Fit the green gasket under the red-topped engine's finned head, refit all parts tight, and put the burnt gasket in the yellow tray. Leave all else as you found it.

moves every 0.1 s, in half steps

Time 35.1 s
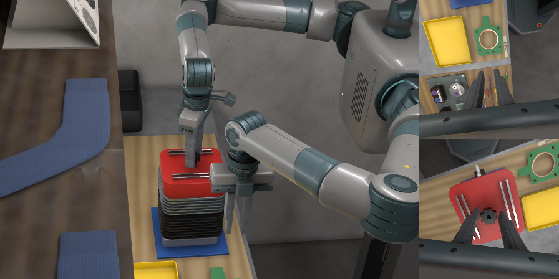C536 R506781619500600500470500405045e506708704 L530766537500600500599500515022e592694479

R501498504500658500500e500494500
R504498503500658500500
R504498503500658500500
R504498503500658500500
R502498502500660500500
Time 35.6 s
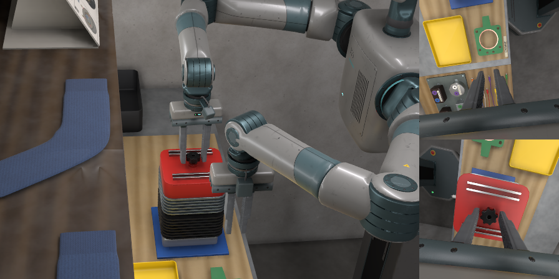C536 R506781619500600500401500489045e506707704 L530766537500600500599500515022e592694479

R502498502500660500500
R502498502500660500500
R502498502500658500500
R502498502500658500500e500492498
R502498502500658500500
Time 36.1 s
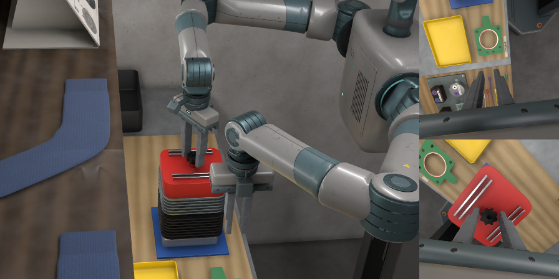C536 R506781619500600500442500582045e506707704 L530766537500600500599500515022e592694479

R502498502500658500500
R504498503500658500500
R504498503502658500500
R502498502502658500500
R502498502502650500500
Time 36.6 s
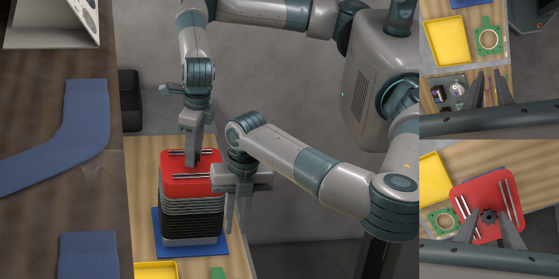C536 R506781619500600500543500590045e506706704 L530766537500600500599500515022e592694479

R502498502500612500500
R502498502500558500460
R501498504500482500460
R502498502500416500464
R502498502500372500500e500500500
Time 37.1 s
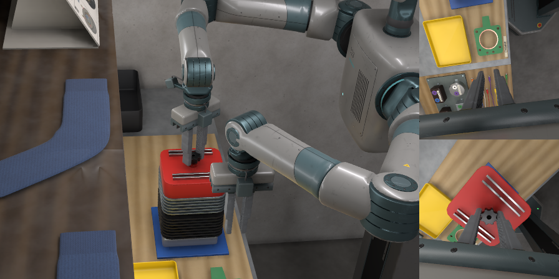C536 R506781619500600500568500573035e506706704 L530766537500600500599500515022e592694479

R502498502498352500500
R502498502498344500500
R502498502498342500500
R502498502498342500500
R502498502498342500500e500504502
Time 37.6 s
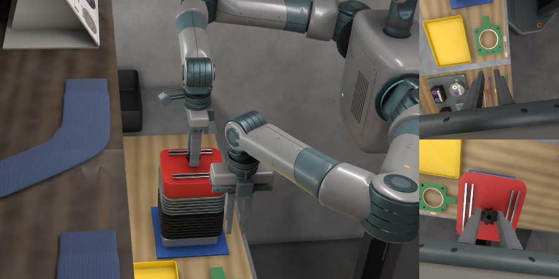C536 R506781619500600500474500597035e506707704 L530766537500600500599500515022e592694479

R502498502498342500500
R502498502498340500500
R502498502498340500500
R502498502498342500500
R502498502498342498500
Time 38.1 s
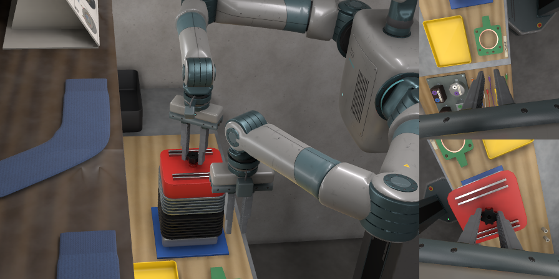C536 R506781619500600500403499525035e506707704 L530766537500600500599500515022e592694479

R502498502498342498500e500504500
R502498502500342498500
R502498502500342498500
R502498502500340498500
R502498502500340498500
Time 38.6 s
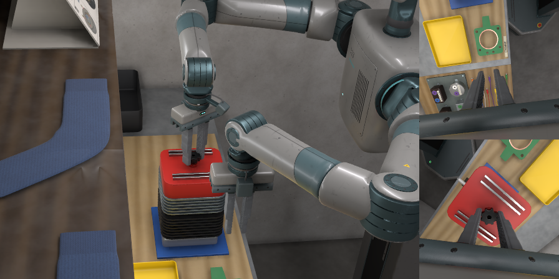C536 R506781619500600500431500428035e506708704 L530766537500600500599500515022e592694479

R502498502500340500500
R502498502500342500500e500500500
R502498502500342500500
R502498502500342500500
R502498502500342500500
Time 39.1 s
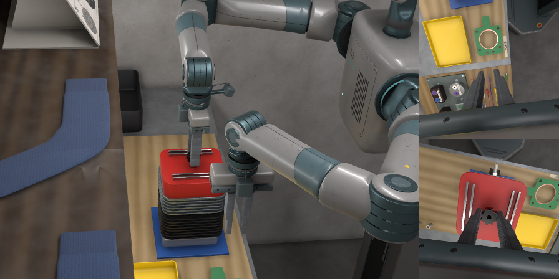C536 R506781619500600500529500404035e506708704 L530766537500600500599500515022e592694479

R502498502500340500500
R502498502500340500500
R502498502500348500500e500498500
R502498502500388500500
hold
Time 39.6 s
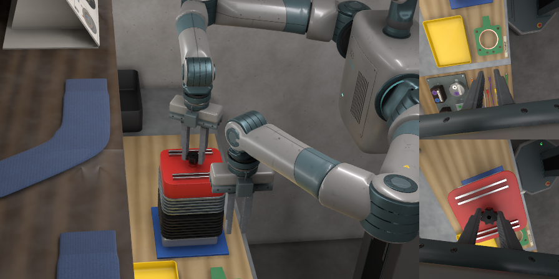C536 R506781619500600500596500473035e506708704 L530766537500600500599500515022e592694479

R502498502500472500500
hold
hold
hold
R502498502500546500510
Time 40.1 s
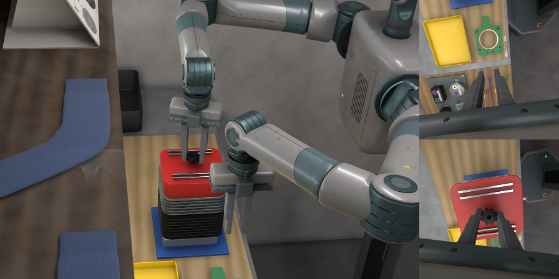C536 R506781619500600500599500485035e506708704 L530766537500600500599500515022e592694479

R502498502500592500500
R502498502500632500500
R502500502500648500500
R504500503500654500500
R503498505500656500500e500498500
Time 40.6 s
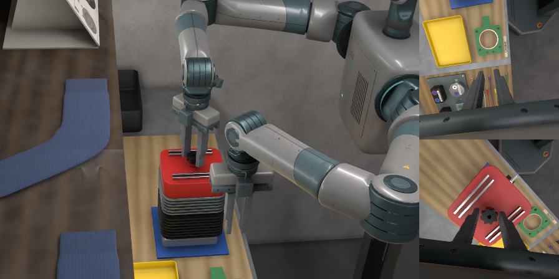C536 R506781619500600500561500421045e506708704 L530766537500600500599500515022e592694479

R503498505500656500500
R501498504500656500500
R502498502500656500500
R502498502500656500500e500492498
R502498502500654500500
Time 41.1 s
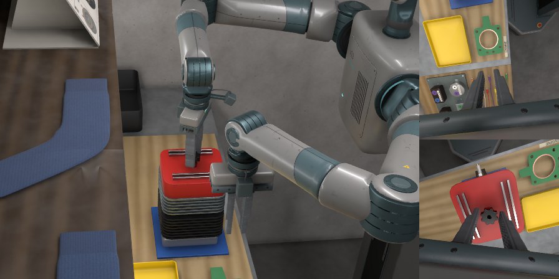C536 R506781619500600500463500407045e506708704 L530766537500600500599500515022e592694479

R502498502500654500500
R502498502500656500500
R502498502500656500500
R502498502500656500500
R504498503500656500500
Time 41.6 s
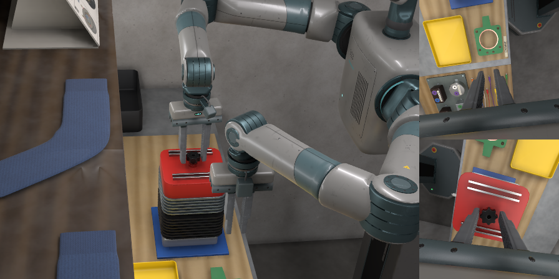C536 R506781619500600500401500485045e506706704 L530766537500600500599500515022e592694479

R504498503500656500500e500492498
R504498503500656500500
R502498502500644500500
R502498502500604500500
R502498502500550500460
